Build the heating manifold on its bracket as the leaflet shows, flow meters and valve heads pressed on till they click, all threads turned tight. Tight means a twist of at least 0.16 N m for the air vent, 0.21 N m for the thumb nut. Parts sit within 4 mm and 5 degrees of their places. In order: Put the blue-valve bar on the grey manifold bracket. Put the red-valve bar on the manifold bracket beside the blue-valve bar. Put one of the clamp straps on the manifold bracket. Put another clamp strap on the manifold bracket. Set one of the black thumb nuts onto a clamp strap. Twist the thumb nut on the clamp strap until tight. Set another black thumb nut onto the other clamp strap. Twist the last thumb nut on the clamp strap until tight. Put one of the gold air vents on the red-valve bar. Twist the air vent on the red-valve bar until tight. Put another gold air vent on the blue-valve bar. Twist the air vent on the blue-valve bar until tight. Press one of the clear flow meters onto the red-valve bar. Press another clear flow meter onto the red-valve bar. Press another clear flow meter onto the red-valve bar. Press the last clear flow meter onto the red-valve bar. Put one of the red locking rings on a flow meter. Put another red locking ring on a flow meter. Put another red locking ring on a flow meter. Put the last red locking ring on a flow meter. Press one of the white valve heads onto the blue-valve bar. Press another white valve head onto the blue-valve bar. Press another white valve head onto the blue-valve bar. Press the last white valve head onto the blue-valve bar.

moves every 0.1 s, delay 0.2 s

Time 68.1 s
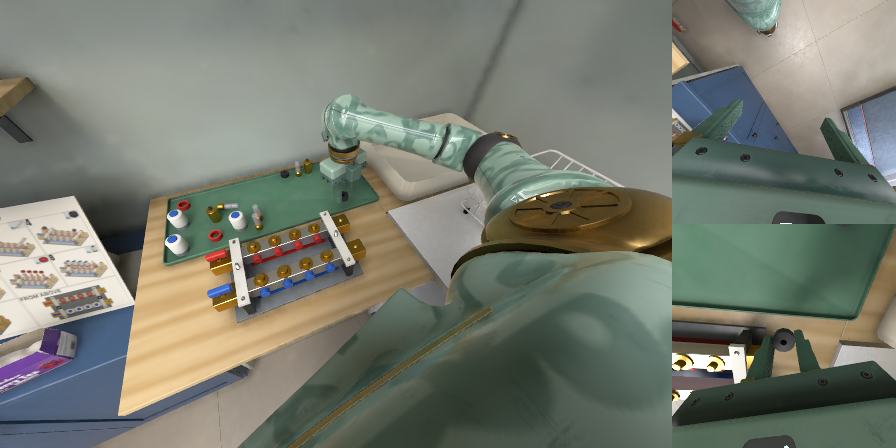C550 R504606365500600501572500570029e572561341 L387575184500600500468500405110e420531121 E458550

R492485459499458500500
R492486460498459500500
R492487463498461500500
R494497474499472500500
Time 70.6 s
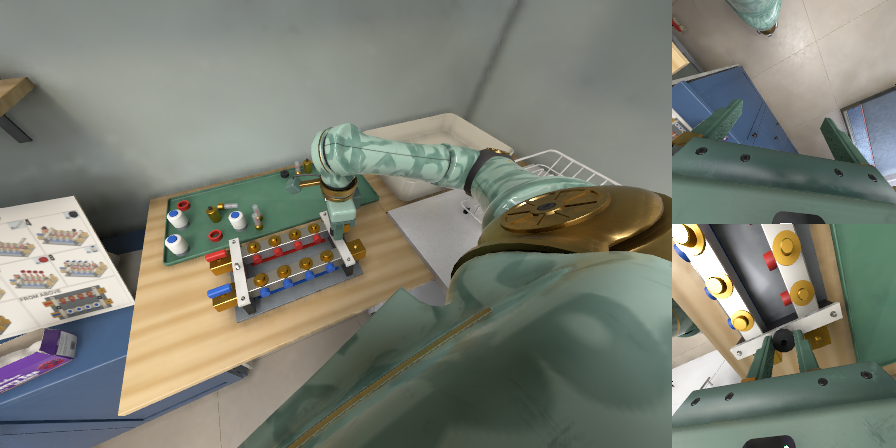C550 R499606336496600503489497599028e571567339 L387575184500600500468500405110e420531121 E458550

R500502499501562500500e495493505
R500501499502562500500
R500501499502560500500
R500501499502562500500
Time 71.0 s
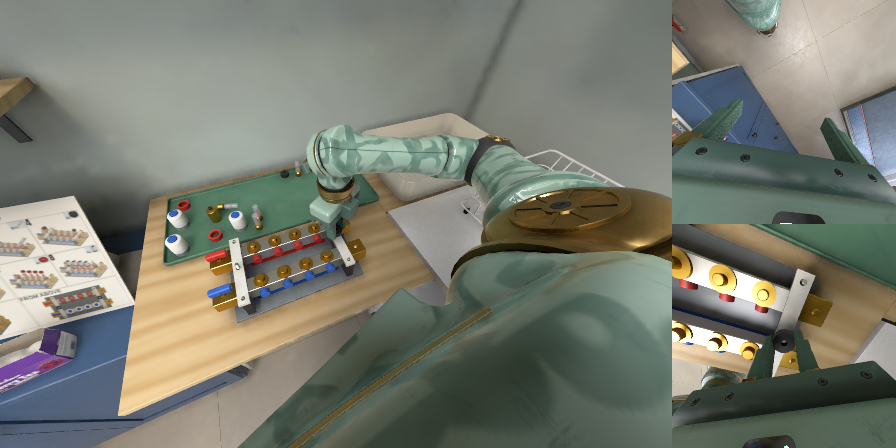C550 R499606336500600504568497574028e570562341 L387575184500600500468500405110e420531121 E458550

R500501499501562499500
R500501499501561499500
R500501500501561499500
R500501500501561499500
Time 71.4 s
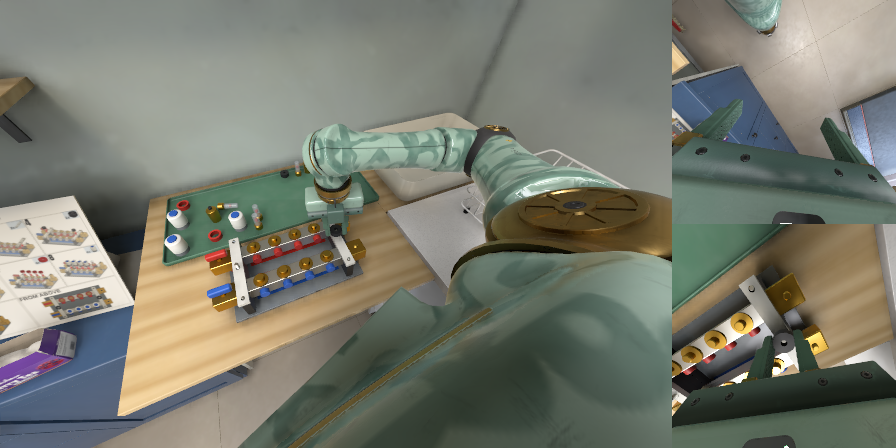C550 R499606335502600503600498496027e569558343 L387574184500600500468500405110e420530121 E458550

R500501500501561499500
R500501500501562499500e499496501
R500501500501562499500
R500501500501561499500
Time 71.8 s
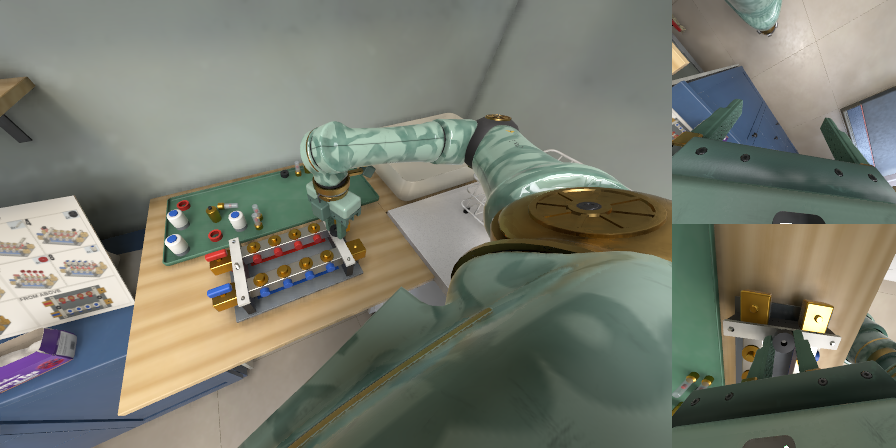C550 R498606336504600500562497421027e568554345 L387574184500600500468500405110e420531121 E458550

R500502501501561500500
R500502501501562500500
R501502501501561500500
R501502501501561500500
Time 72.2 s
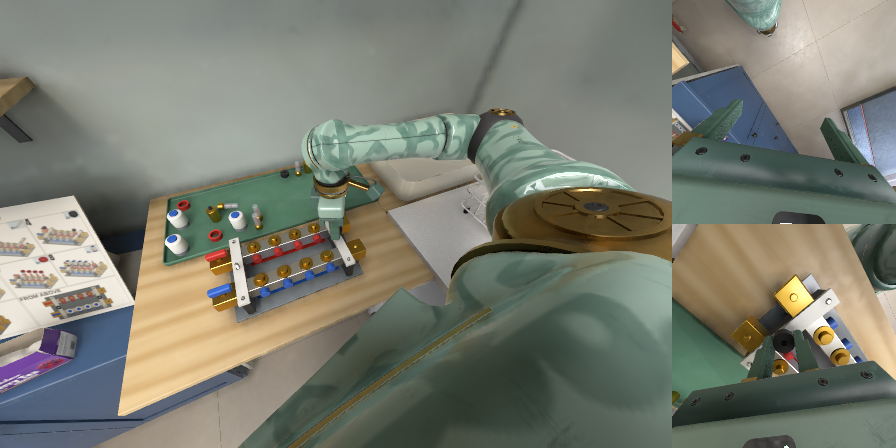C550 R498606336503600496479497402027e569552345 L387574184500600500468500405110e420531121 E458550

R501502501501562500500
R501502501501561499500
R501501501502561499500
R502501501502557499500
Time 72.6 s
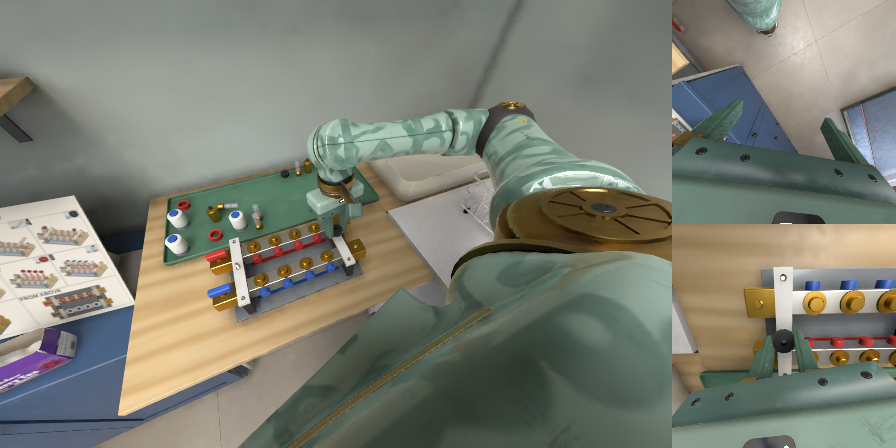C550 R498606336498600495411496454027e572549344 L387575184500600500468500405110e421531121 E458550

R502501501501537500500
hold
R501501501501503500505
hold
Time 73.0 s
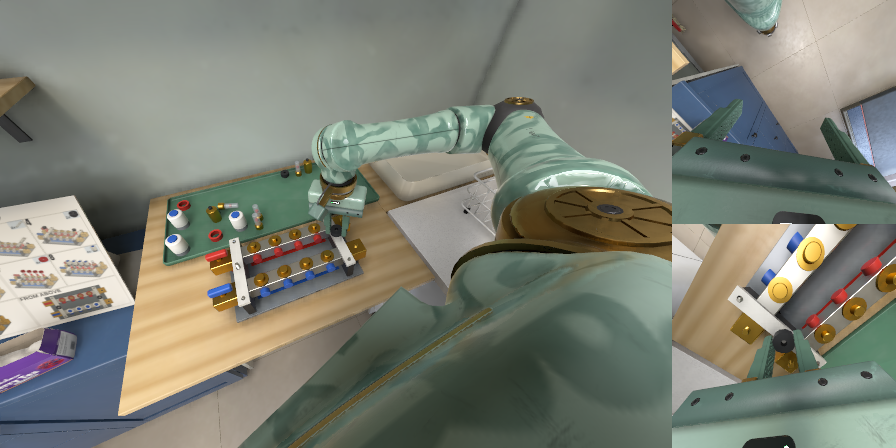C550 R499606336496600497403496525027e573548344 L387575184500600500468500405110e421531121 E458550

hold
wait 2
R502501501500499500510
R502500500501494499500
R501499500502475498500
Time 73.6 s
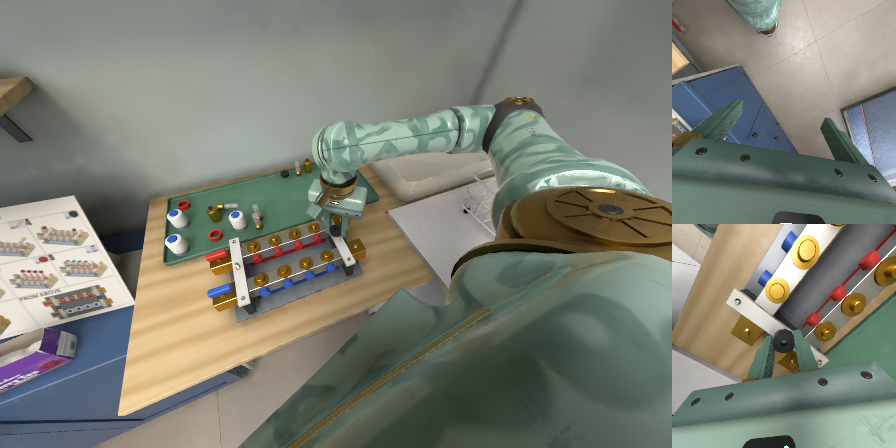C550 R498606336495600497404496527027e573547344 L387575184500600500468500405110e421531121 E458550

R499499499503454497500
R499500499502443497500
R500500500500442499500
R501499500499442500500
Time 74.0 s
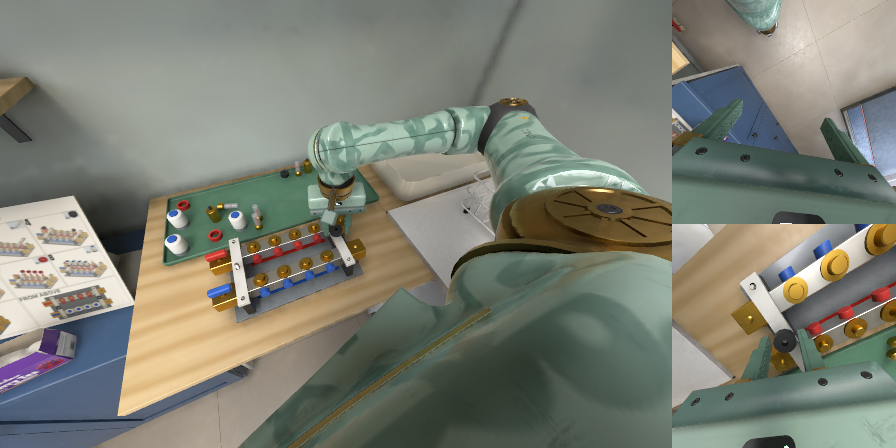C550 R499606336499600500401499483037e571548345 L387574184500600500468500405110e421530121 E458550

R501499500499441500500
R500499500499442500500
R500500500499441500500
R500500500499441500500
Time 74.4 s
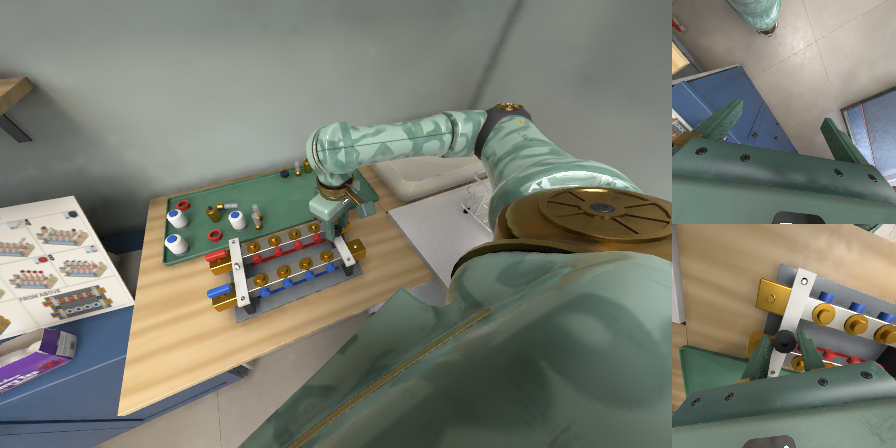C550 R499606336500600500447500415037e571550344 L387574184500600500468500405110e420531121 E458550

R500500500499441500500
R500500500499442500500
R500500500499442500500
R500500499499442500500
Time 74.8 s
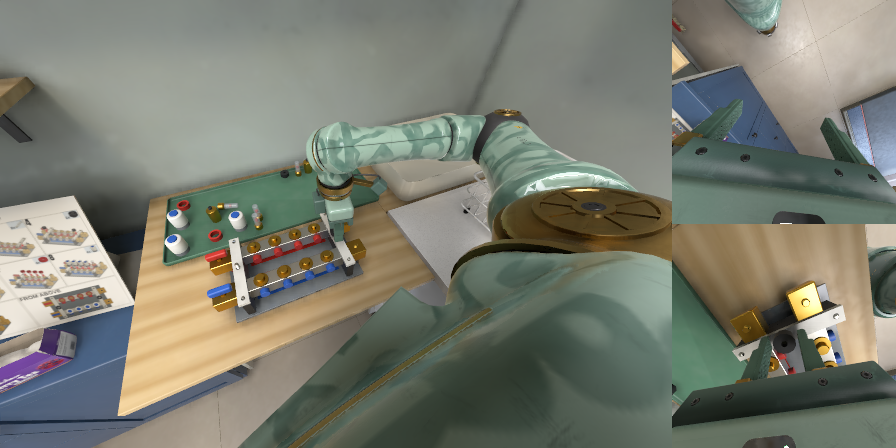C550 R499606336500600500528500404037e571552344 L387574184500600500468500405110e420530121 E458550

R500500500499442500500e499510498
R500500500499442500500
R500500500499442500500
R500499500499441500500
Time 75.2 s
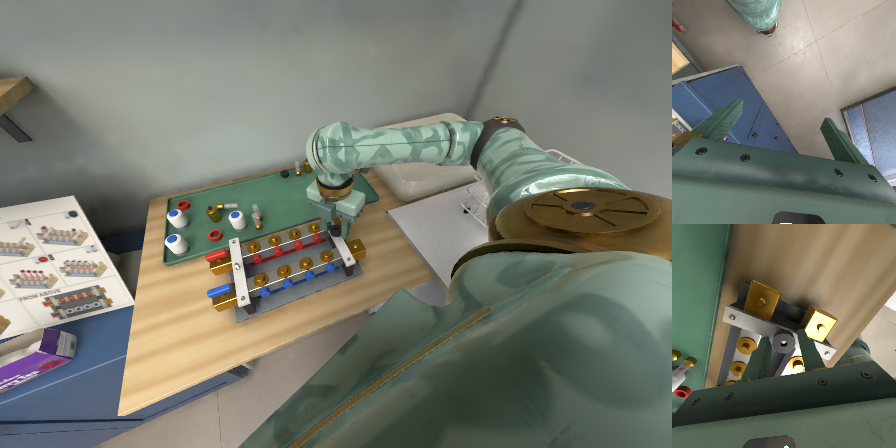C550 R499606336500600500590500457037e571555343 L387574184500600500468500405110e421530121 E458550

R500499500499441500500
R500500500499441500500
R500500499499442500500
R500500500499441500500
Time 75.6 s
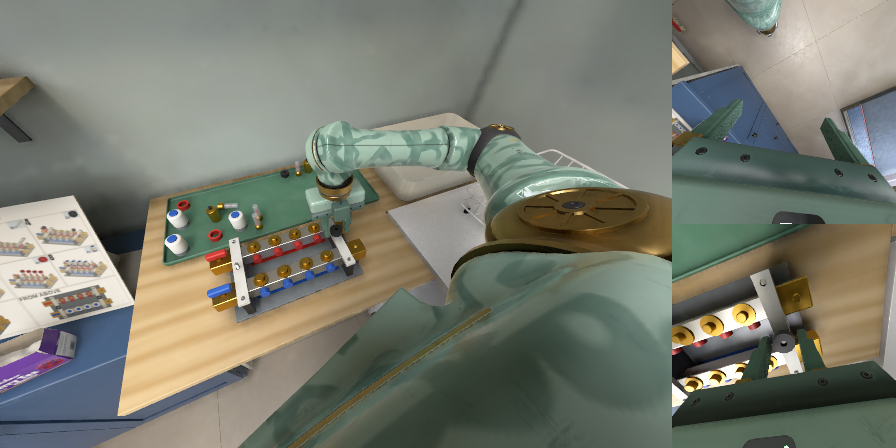C550 R499605336500600500592500538037e570558343 L387574184500600500468500405110e421530121 E458550

R500500500499442501500
R500500500499441500500e499512496
R500500499499442500500
R500500499499441500500
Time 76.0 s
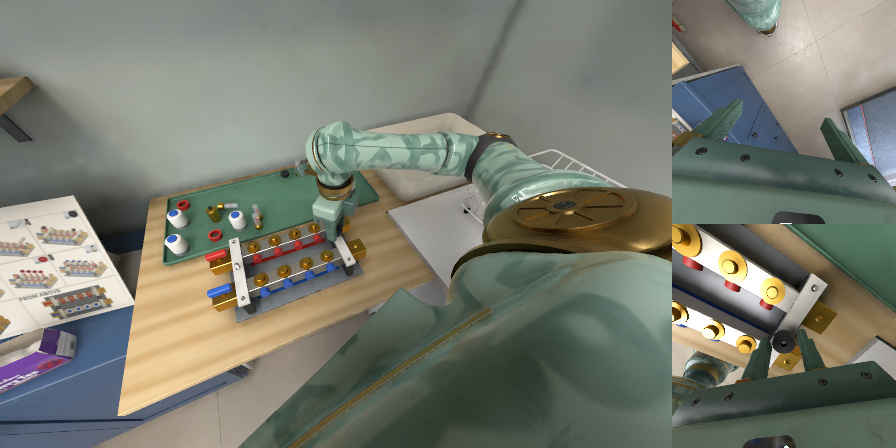C550 R499606336500600500533500594037e570561342 L387574184500600500468500405110e421530121 E458550

R500500500499445500496
R500500500499465500500
R500500500500487500496
hold
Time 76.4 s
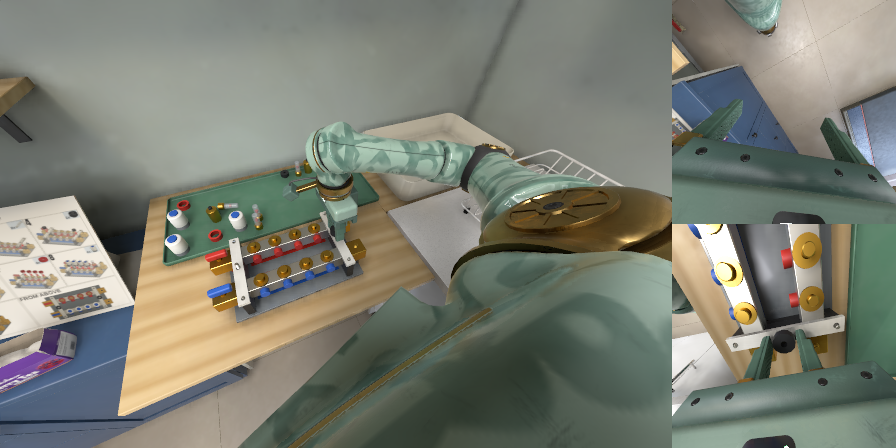C550 R499606336500600500456500590033e569566340 L387574184500600500468500405110e421531121 E458550

R500499500500500500496
hold
R500499500500501500496
hold
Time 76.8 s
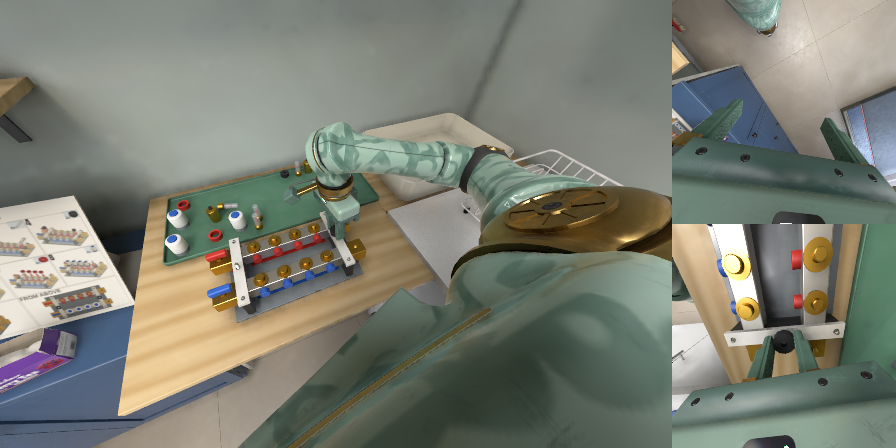C550 R499606336500600500451500587027e569567340 L387574184500600500468500405110e420531121 E458550

hold
hold
R500499500500523500500
R500499500501547500500e501492503
R500499500501557500500
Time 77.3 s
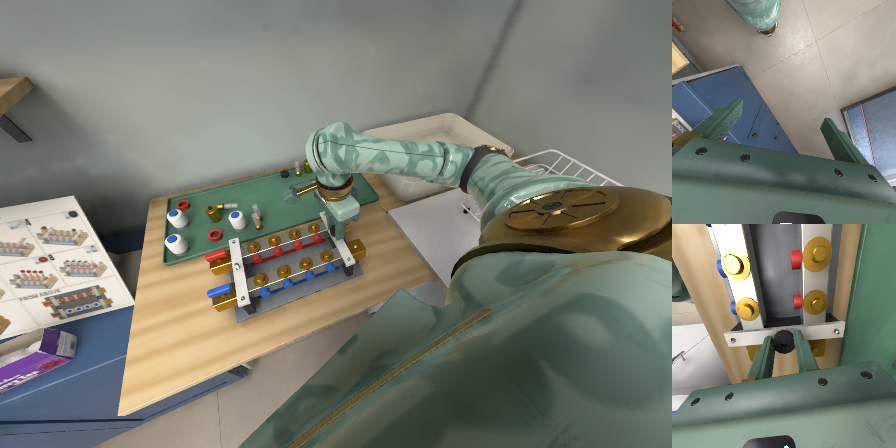C550 R499606335500600500452500588027e569566340 L387574184500600500468500405110e421531121 E458550

R501499500501559500500
R501499500502558500500
R501499500502559499500
R501499500502558499500
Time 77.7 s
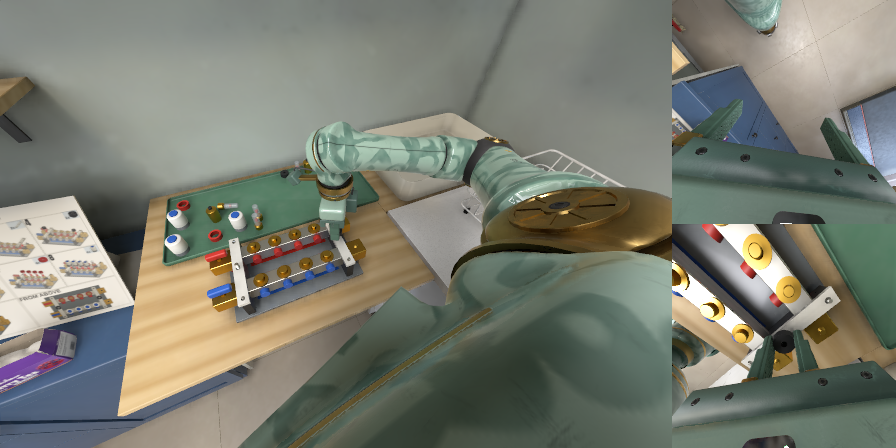C550 R499606335500600499524501597027e570563341 L387574184500600500468500405110e421531121 E458550

R501499500502559500500e500495501
R501499500502559499500
R501499500502559499500
R501499499501558499500
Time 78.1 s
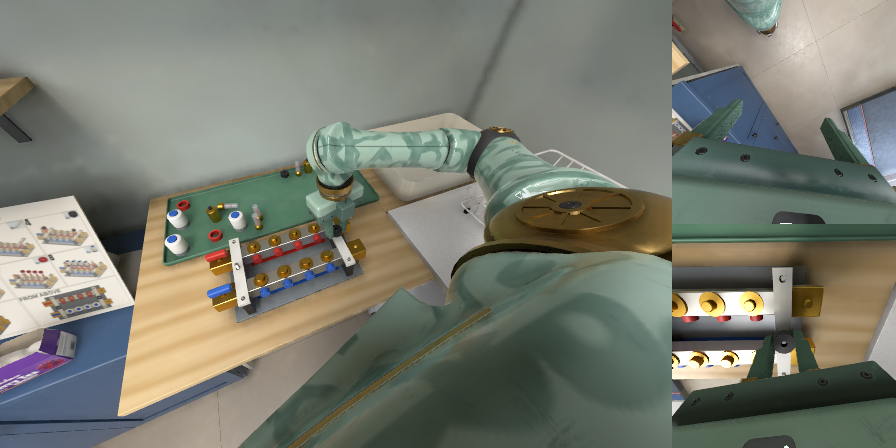C550 R499606336499600500588501547027e571559342 L387574184500600500468500405110e421531121 E458550

R500500499501558499500
R500500499501559499500
R500500500501558499500
R500500500501559499500
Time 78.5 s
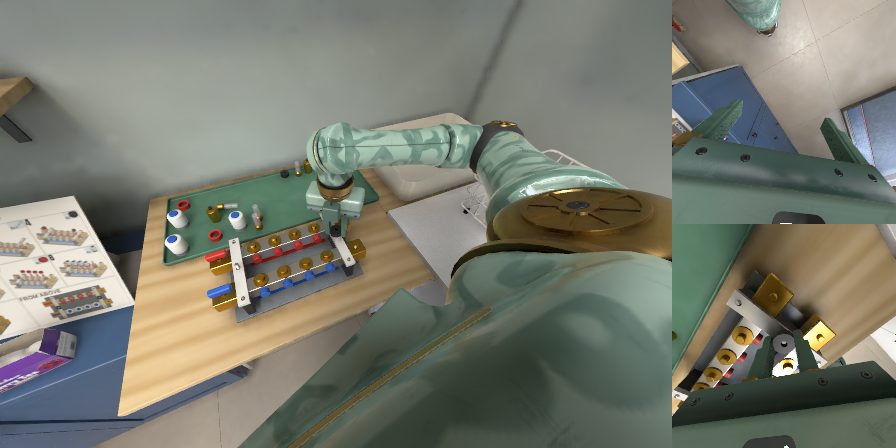C550 R499606336499600500593501464027e571556343 L387575184500600500468500405110e420531121 E458550

R500500500502558499500
R500500500502558499500
R500500500501558500500
R500500500501558500500
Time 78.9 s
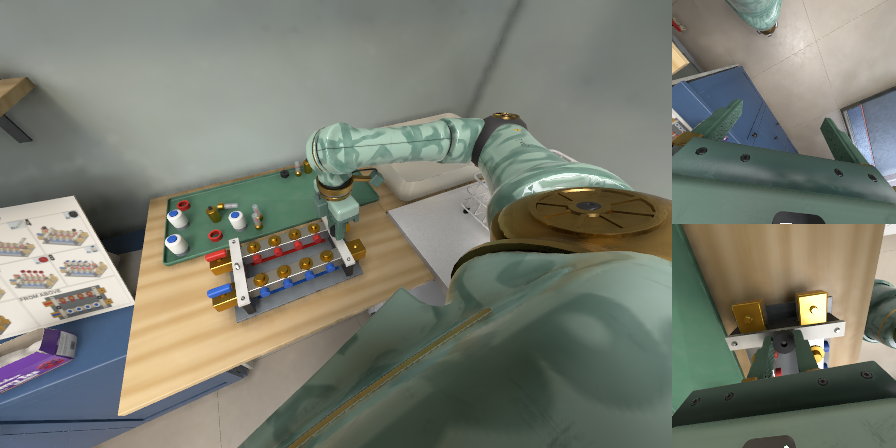C550 R499606336500600500535500406027e571553344 L387575184500600500468500405110e420531121 E458550

R500500500502559500500
R500500500502559500500
R500500500502560500500
R500500500502559499500
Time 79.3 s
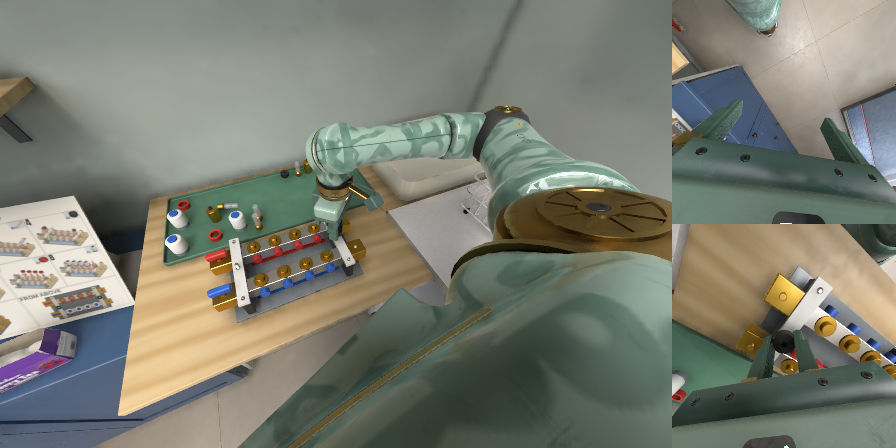C550 R499606335500600499455499411027e570551344 L387575184500600500468500405110e420531121 E458550

R501500501502558499500
R501499501502558499500
R501499501502555499510
R501499501502534499500
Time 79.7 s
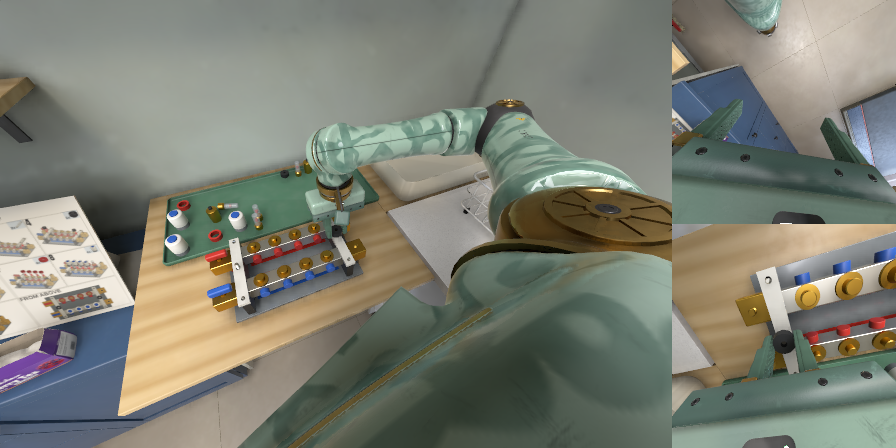C550 R498606335500600499403499476027e571549345 L387575184500600500468500405110e421531121 E458550

R501500500501508499500
R500500499500477500500
R500500499499454500500
R500500500499443500500
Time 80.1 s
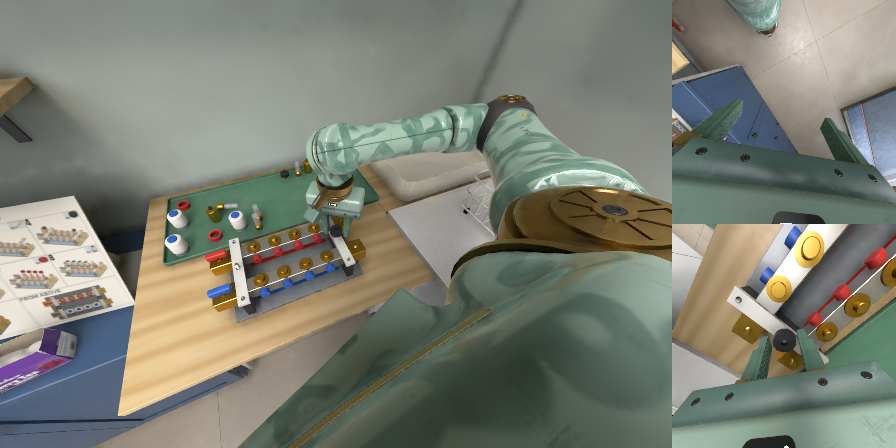C550 R499606336500600500403500524037e570547345 L387575184500600500468500405110e420531121 E458550

R500500500499442500500
R500499500499442500500
R500499500499442500500
R500500500499442500500
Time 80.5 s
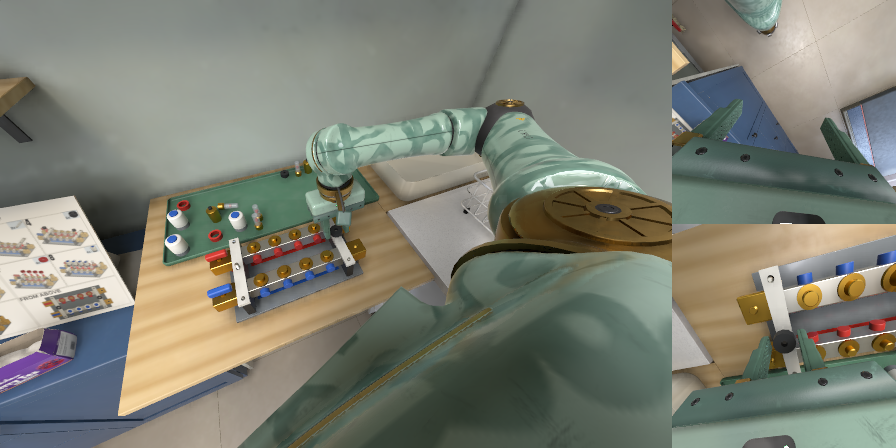C550 R499606336500600500412500453037e570549345 L387575184500600500468500405110e421531121 E458550

R500500500499441500500e500509498
R500500500499442500500
R500500499499441500500
R500500500499442500500
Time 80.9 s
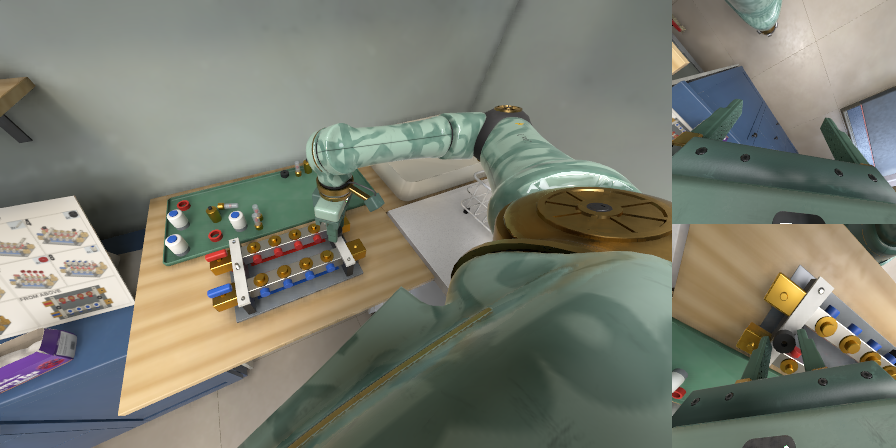C550 R499606336500600500476500403037e571552344 L387575184500600500468500405110e421531121 E458550

R500500500499442500500
R500500500499441500500
R500499499499441500500
R500499500499442500500
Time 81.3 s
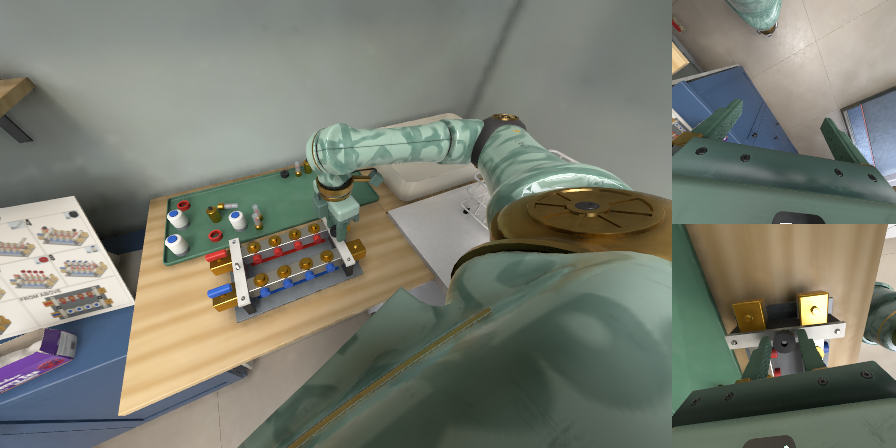C550 R499606336500600500556500417037e571554344 L387575184500600500468500405110e421531121 E458550

R501500500499441500500
R500500500499442500500
R500500500499441500500
R500500500499441500500
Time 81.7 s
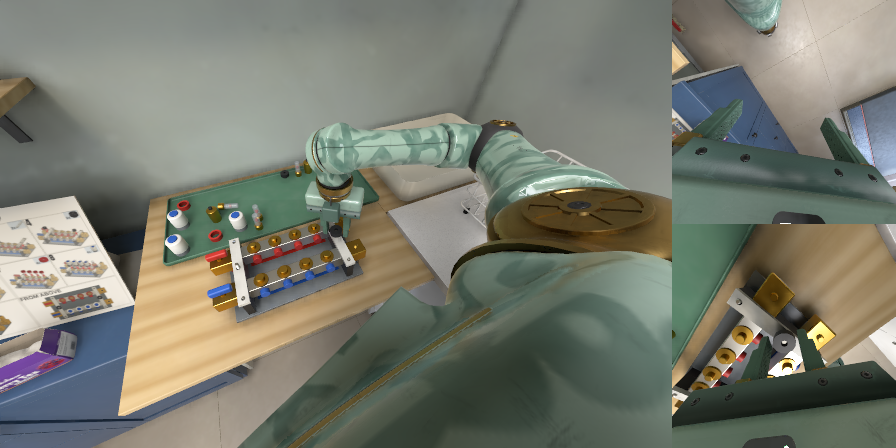C550 R499606336500600500599500487037e571557343 L387575184500600500468500405110e421531121 E458550

R500500500499441500500e500511497
R500500499499442500500
R500500500499441500500
R500499500499442501500
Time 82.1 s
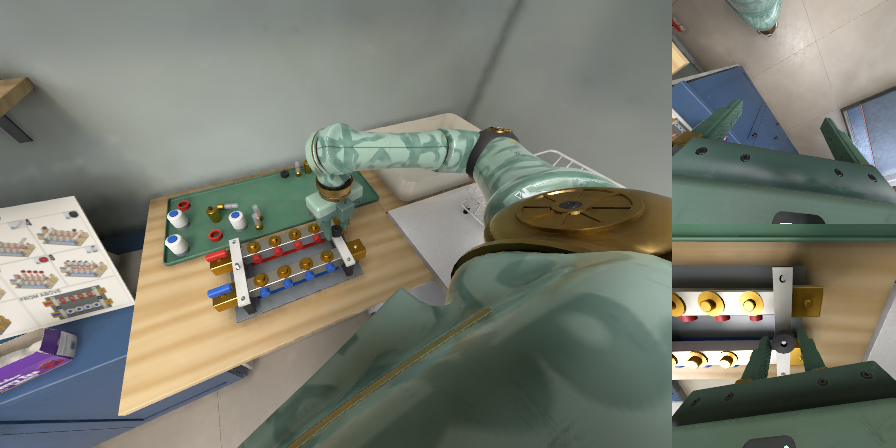C550 R499606336500600500576500565037e570560342 L387575184500600500468500405110e421531121 E458550

R500499500499442501500
R500500499499441500500
R500500499499446500496e497513496
R500500500499465500500
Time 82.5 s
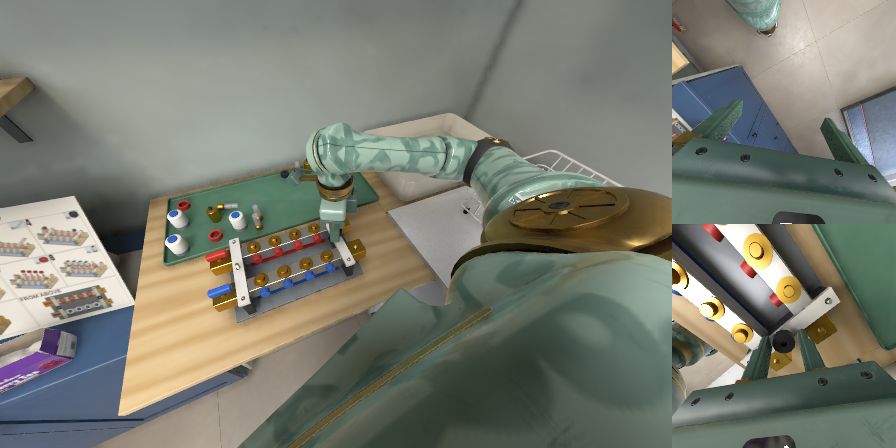C550 R499606336499600500502500600037e570564341 L387575184500600500468500405110e420531121 E458550

R500500500500486500496
hold
R500499500500501500496
hold
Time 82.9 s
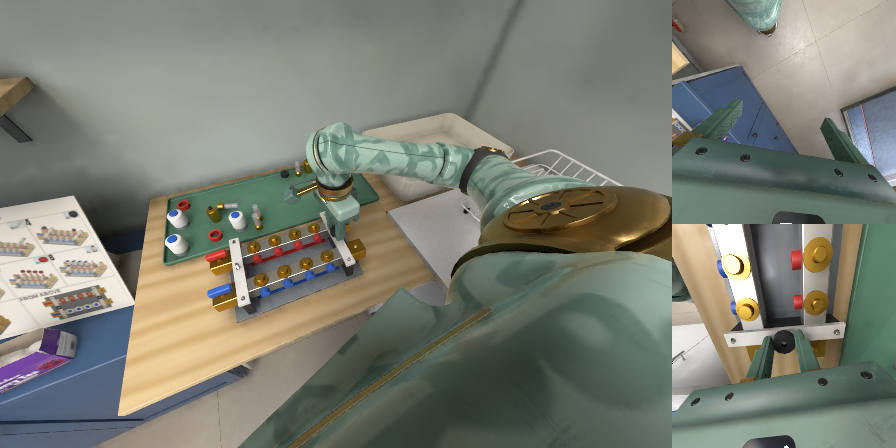C550 R499606335500600500451500587030e569567340 L387575184500600500468500405110e421531121 E458550

R500499500500500500496
hold
hold
R501500500501524500500
R501500500501547500500
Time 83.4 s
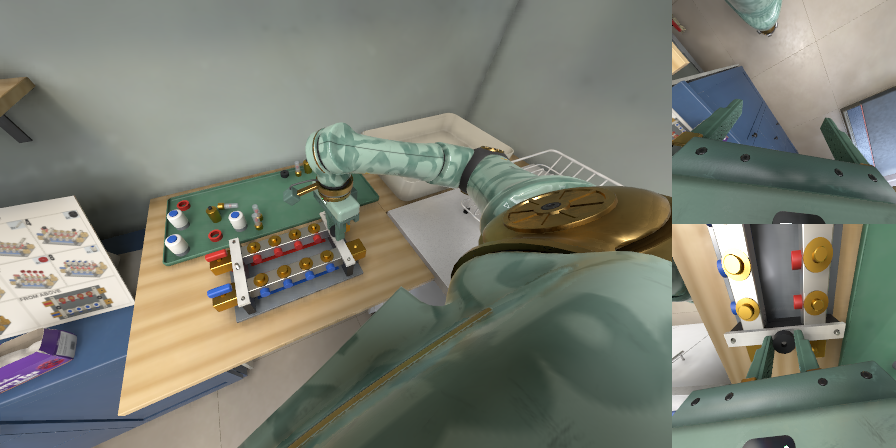C550 R499606335500600500451500587029e569567340 L387575184500600500468500405110e421531121 E458550

R501500500501558500500
R501500500501559500500
R501500500501559499500
R501500500501559499505
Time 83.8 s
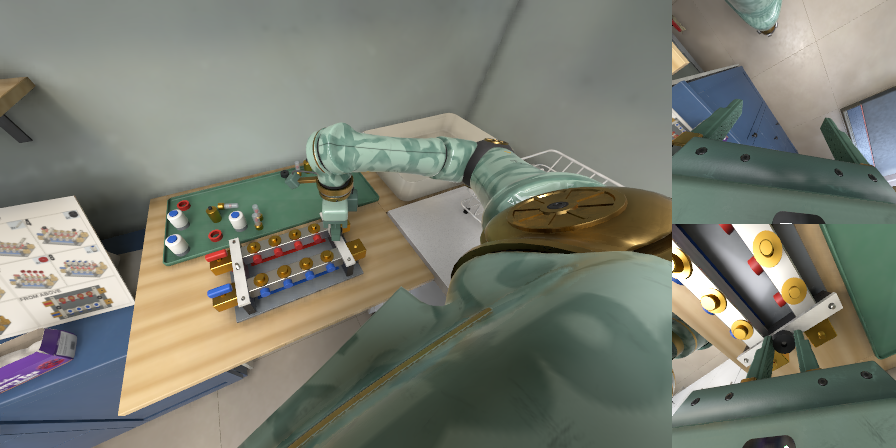C550 R498606336499600500513500599029e570564341 L387575184500600500468500405110e421531121 E458550

R501500500502559499500
R501500500502559499500
R501500499502558499500e500495502
R501500499501558499500
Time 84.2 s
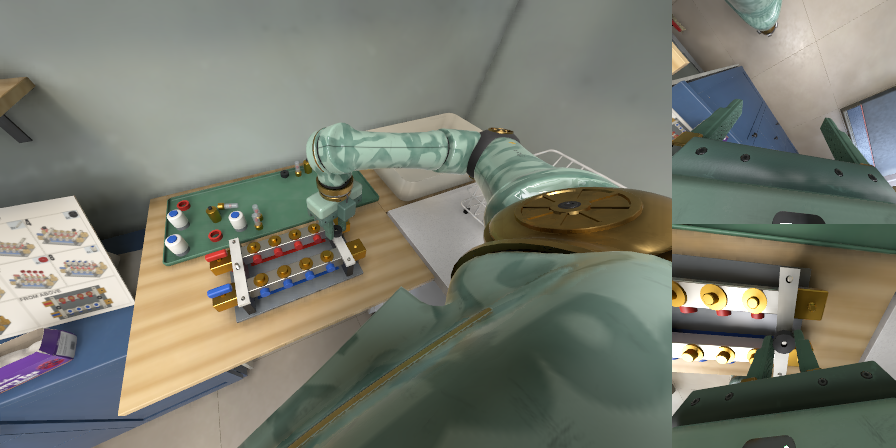C550 R498606336499600500583501556029e571559342 L387575184500600500468500405110e421531121 E458550

R501500499501559499500
R501500499501560499500
R500500499501559500500
R500500499501558500500
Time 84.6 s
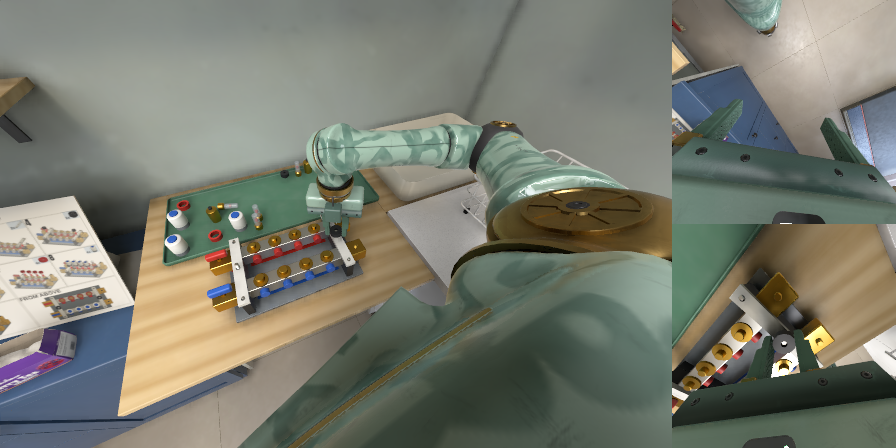C550 R499606336500600500597500475029e571557343 L387575184500600500468500405110e420531121 E458550

R500500499501558500500
R500500499501559500500
R500500500501560500500
R500500500501559500500
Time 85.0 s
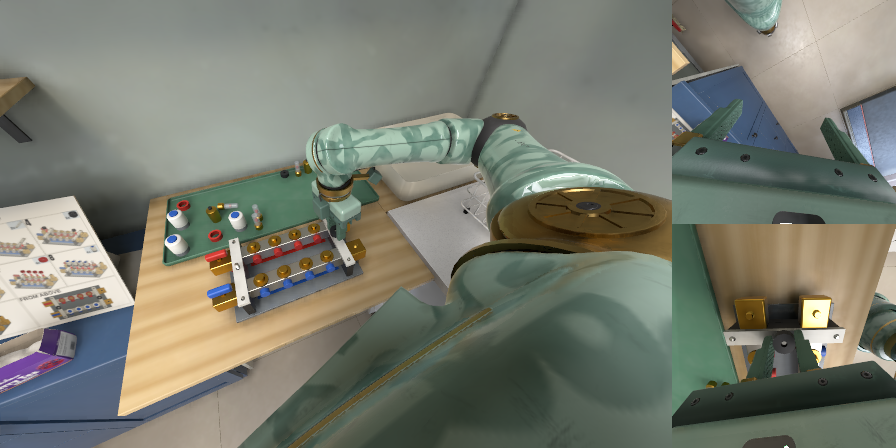C550 R499606336500600500546500411028e571554344 L387575184500600500468500405110e420531121 E458550

R500500500502558500500
R500500500502559500500
R500500500502558500500
R500500500502559499500
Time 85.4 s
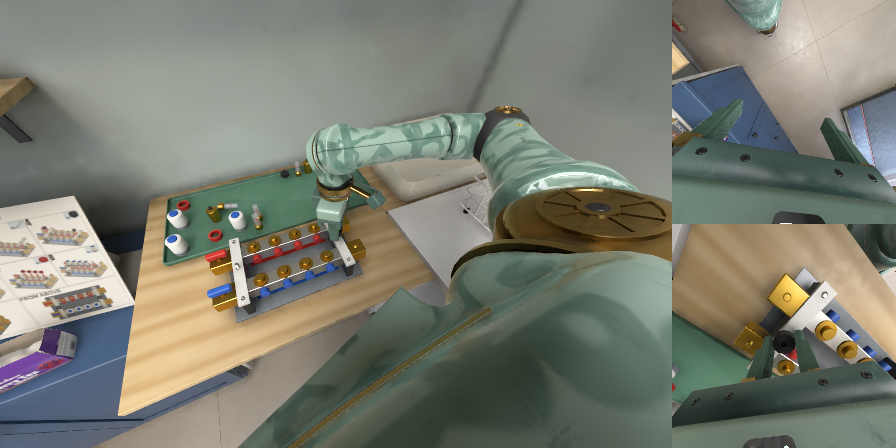C550 R499606335500600500464500407028e571551344 L387575184500600500468500405110e420531121 E458550

R500500501501559499500
R500499501501559499500
R501499501502558499500
R501500501502555499510
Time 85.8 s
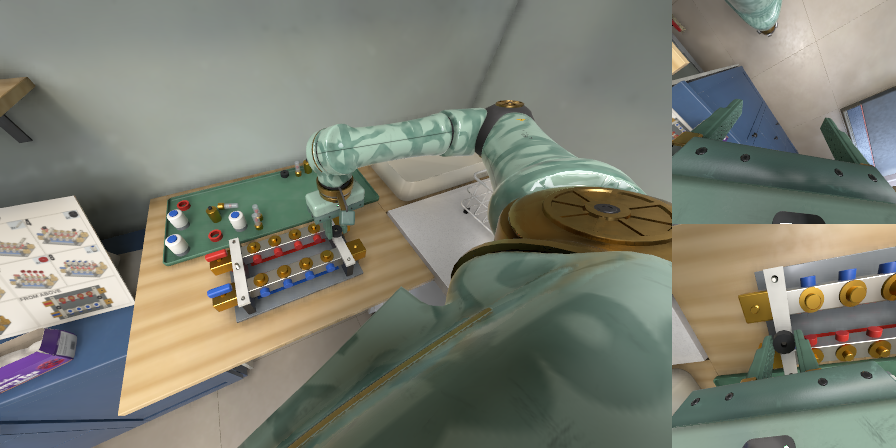C550 R498606335500600499406499466028e571549345 L387575184500600500468500405110e421531121 E458550

R501499501501534499509
R501499501500507500500
R500500500500477500500
R500500499500454500500
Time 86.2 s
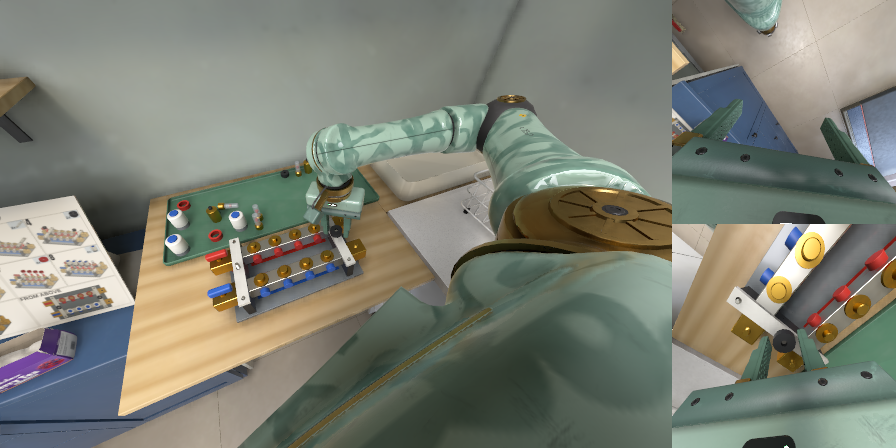C550 R499606336500600499403500526037e570547345 L387575184500600500468500405110e421531121 E458550

R500500499499443500500
R501500500499441500500
R500500500499441500500
R500500500499441500500
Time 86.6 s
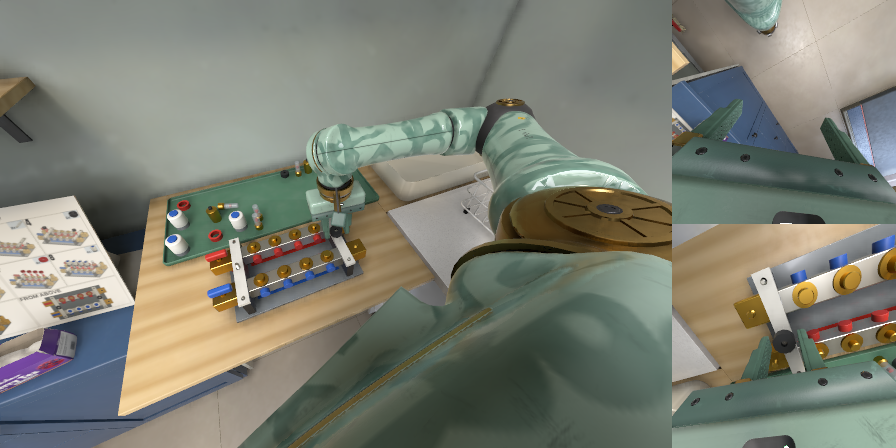C550 R499606336500600500407500463037e571548345 L387575184500600500468500405110e421531121 E458550

R500500500499441500500e499510498
R500499500499441500500
R500500500499441500500
R500500500499442500500
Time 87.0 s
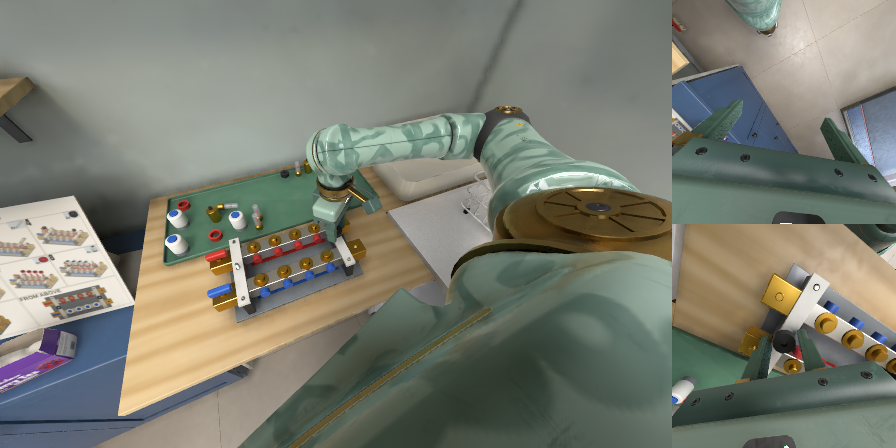C550 R499606336500600500467500406037e571551344 L387575184500600500468500405110e421531121 E458550

R500500500499441500500
R500499499499441500500
R500500500499441500500
R500500500499441500500
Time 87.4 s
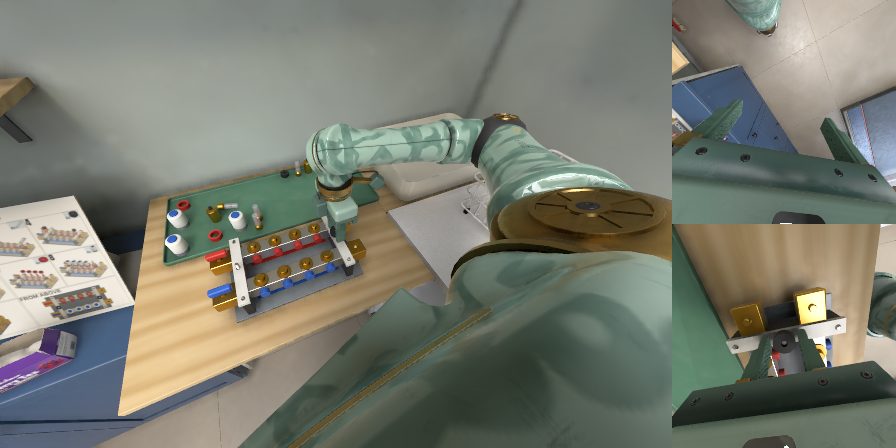C550 R499606336500600500548500412037e571554344 L387575184500600500468500405110e421531121 E458550

R500500500499441500500
R500499500499442500500
R500499500499442500500
R501500500499441500500
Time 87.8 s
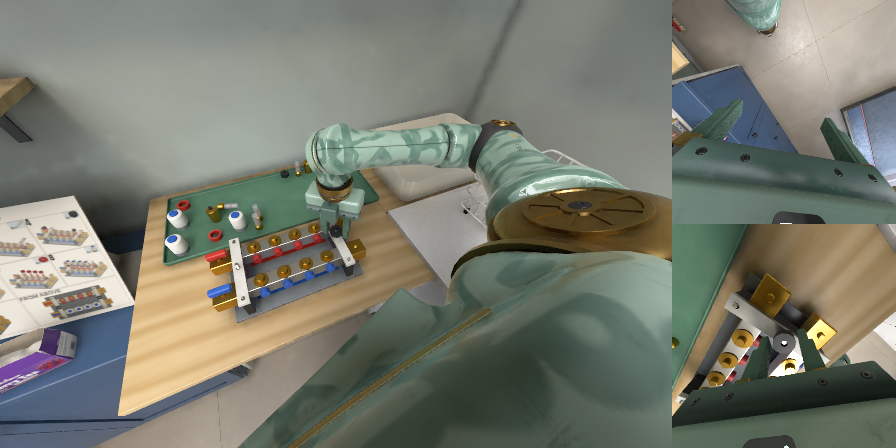C550 R498606336500600500598500478037e570556343 L387575184500600500468500405110e421531121 E458550

R500500499499441501500
R500500500499441501500
R500500500499441500500
R500500500499442500500e498511497
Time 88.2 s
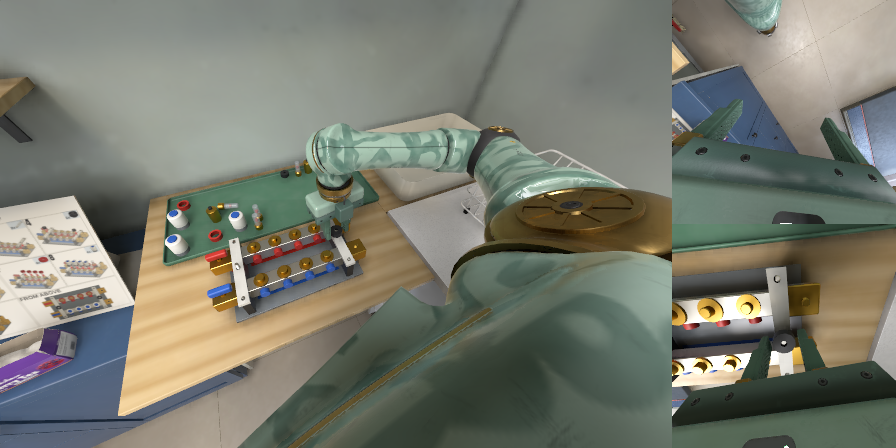C550 R499606336500600500581500559037e570559342 L387575184500600500468500405110e421531121 E458550

R500499500499441500500
R500500500499445500496
R500500499500465500500
R500500499500486500496
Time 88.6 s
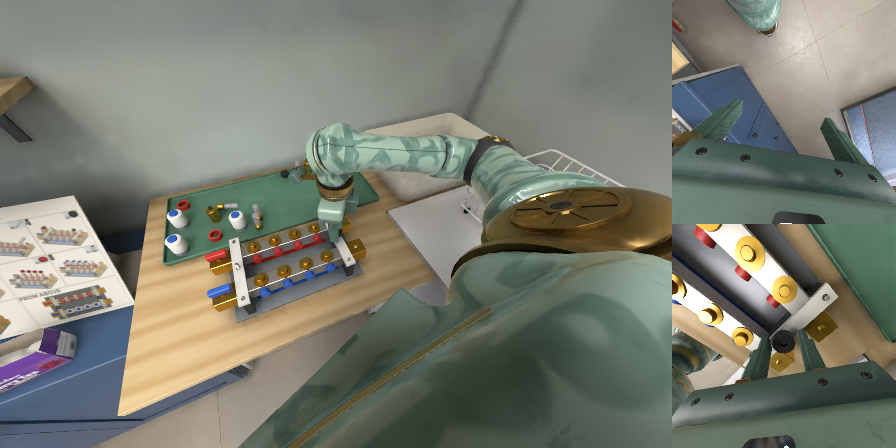C550 R499606336500600500510500600034e570563341 L387574184500600500468500405110e421530121 E458550

hold
R500499500500500500496
R500499500500501500500
hold
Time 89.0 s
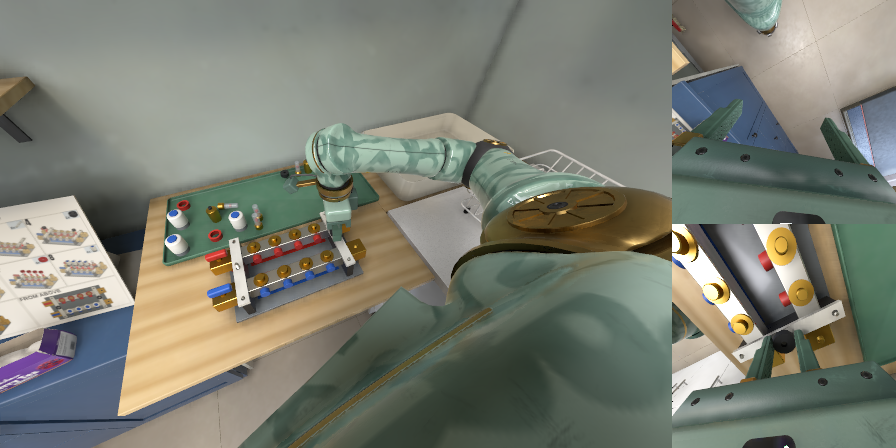C550 R499606335500600500488500599028e570564341 L387574184500600500468500405110e421530121 E458550

R501500500500500500496
hold
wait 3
R500500500500524500500
R501500500501548500500
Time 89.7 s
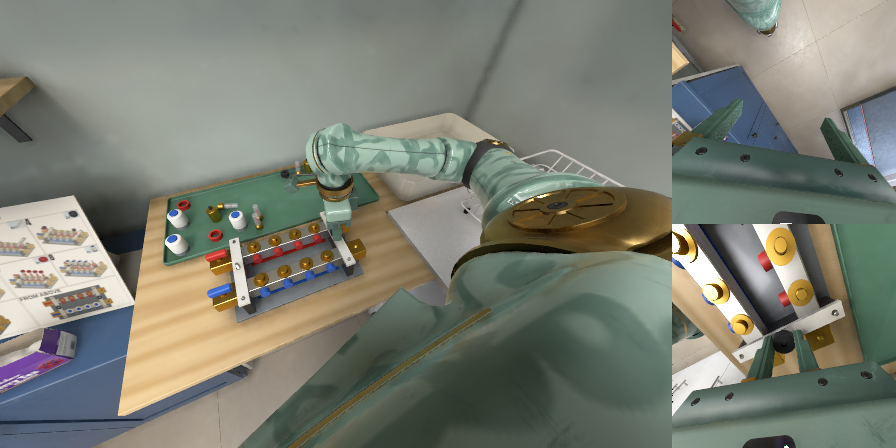C550 R499606336500600500488500599028e570564341 L387574184500600500468500405110e421530121 E458550

R501500500501558500500
R501500500501559500500
R500500500501559500505
R500500500502559500500e500496501
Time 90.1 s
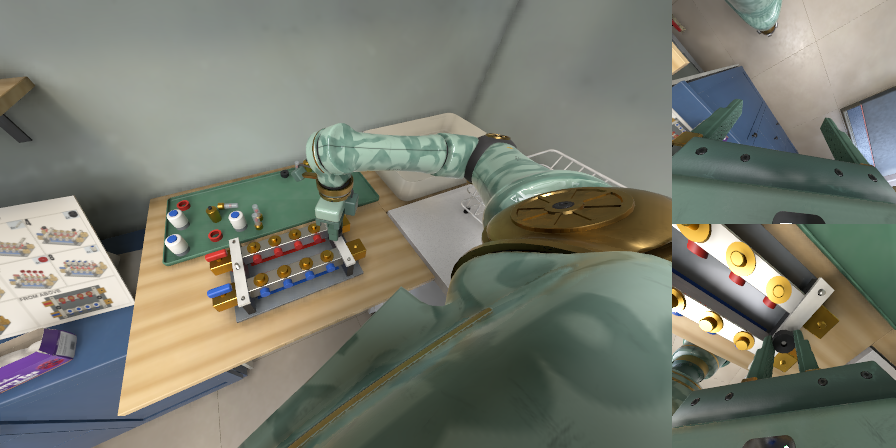C550 R499606336500600500541500591027e570561342 L387574184500600500468500405110e421530121 E458550

R501500500502559499500
R501500500502558499500
R501500500502559499500
R501500500502559499500
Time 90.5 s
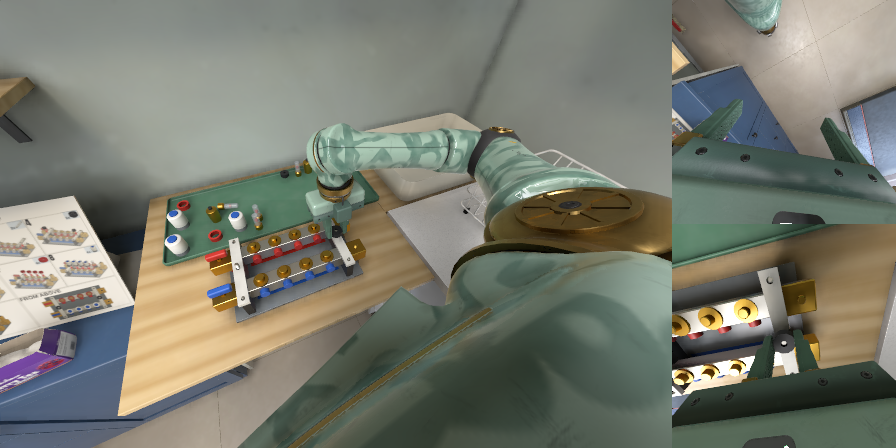C550 R498607336499600499596501529027e571559342 L387575184500600500468500405110e420531121 E458550

R501500500501559499500
R501500500501559499500
R500500500501559499500
R500500500501559499500
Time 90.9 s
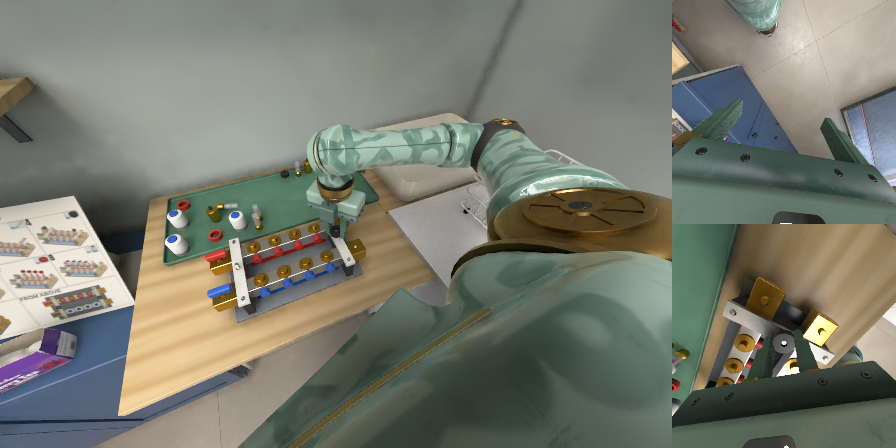C550 R499607336499600500585501447027e571555343 L387575184500600500468500405110e421531121 E458550

R500500500501558499500
R501500500501559499500
R501500500501559499500
R501500500502559499500
